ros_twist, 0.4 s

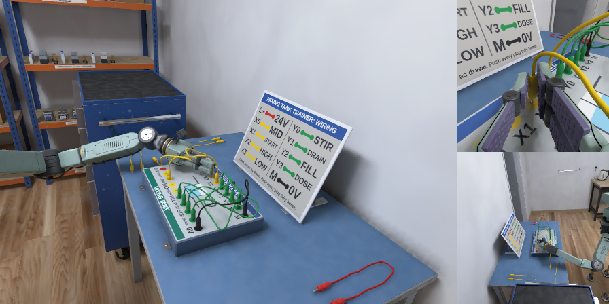R 844 -219 93, 35 -92 -19, -93 -36 2, 10. Base. Camera 243 -848 560, 67 61 -43, 69 -72 6

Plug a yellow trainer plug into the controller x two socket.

twist: {linear: {x: 0.000, y: 0.000, z: -0.008}, angular: {x: 0.00, y: 0.00, z: 0.00}}
gripper: {position: 0.000}
cmd_vel: {linear: {x: 0.000, y: 0.000}, angular: {z: 0.000}}
